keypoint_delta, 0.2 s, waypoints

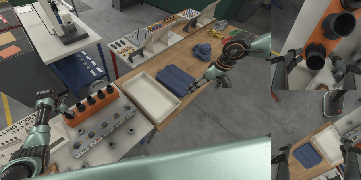R 336 454 326, 0 100 0, -99 0 -16, 126, tips 0 -75 146, 12 74 147, -12 74 147. L -469 746 317, 0 100 0, 94 0 -34, 69, tips 0 44 146, 12 -43 147, -12 -43 147. Base. Camera 875, 0 82 57, 100 0 0

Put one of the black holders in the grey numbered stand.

R500500500500500500500500500 L500513500490500504511500496t500492500i500508500m500508500 B500500500
